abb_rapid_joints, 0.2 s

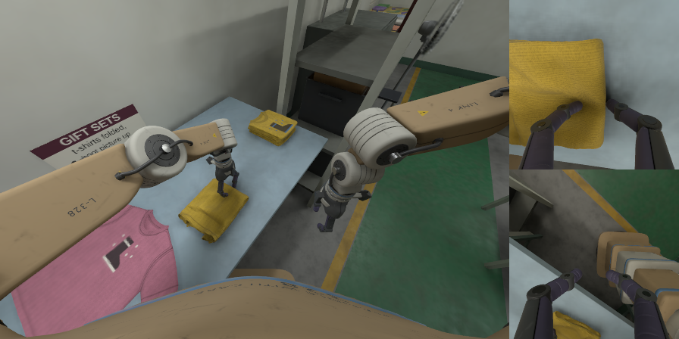R joints 101 25 -113 126 -70 -3 8, 294 -192 132, 0 0 -100, -100 -1 0, 36, tips 0 -26 146, 0 26 147. L joints 80 -17 -145 27 -51 45 -59, 456 101 20, -13 -4 -99, 85 -52 -9, 36, tips 0 27 146, 0 -25 146. Torso joints 557. Base. Head 0 52. Camera 94 -1 619, 61 0 -79, 0 -100 0
T_ROB_R: MoveAbsJ [101.0,24.6,-112.6,125.7,-69.7,-3.1,8.4], vmax, fine, tool0;
T_ROB_R: g_MoveTo 35.6;
T_ROB_R: Set_thumb [0.0,-26.3,146.2];
T_ROB_R: Set_index [0.0,25.9,146.8];
T_ROB_L: MoveAbsJ [79.8,-16.6,-144.8,27.4,-51.2,44.6,-58.8], vmax, fine, tool0;
T_ROB_L: g_MoveTo 35.5;
T_ROB_L: Set_thumb [0.0,26.8,146.2];
T_ROB_L: Set_index [0.0,-25.3,146.0];
Set_torso [556.8];
Set_base [0.0,0.0,0.0];
Set_head [0.1,52.0];

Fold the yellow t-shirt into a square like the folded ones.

T_ROB_R: MoveAbsJ [100.8,24.5,-112.7,125.5,-69.7,-3.3,8.3], vmax, fine, tool0;
T_ROB_R: g_MoveTo 36.1;
T_ROB_R: Set_thumb [0.0,-26.5,146.2];
T_ROB_R: Set_index [0.0,26.2,147.0];
T_ROB_L: MoveAbsJ [79.6,-16.5,-145.9,27.9,-49.4,44.8,-57.3], vmax, fine, tool0;
T_ROB_L: g_MoveTo 36.2;
T_ROB_L: Set_thumb [0.0,27.0,146.0];
T_ROB_L: Set_index [0.0,-25.9,146.4];
Set_base [-0.2,0.1,0.0];
